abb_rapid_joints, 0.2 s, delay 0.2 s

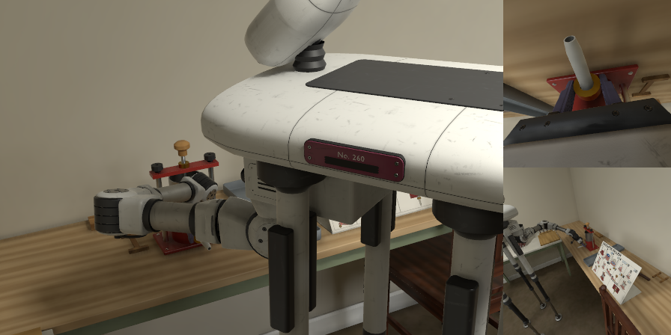R joints -19 88 106 103 120 58 115, 743 -320 52, 38 -29 -88, 50 86 -7, 45. Torso joints 667. Base. Camera -330 824 894, 56 -74 -38, -81 -59 -5
MoveAbsJ [-19.3,87.7,105.7,102.6,120.3,57.6,114.6], vmax, fine, tool0;
g_MoveTo 44.8;
Set_torso [667.3];
Set_base [0.0,0.0,0.0];

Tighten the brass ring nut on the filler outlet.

MoveAbsJ [7.6,95.7,121.6,93.4,127.1,90.3,111.4], vmax, fine, tool0;
g_MoveTo 32.8;
Set_torso [662.5];
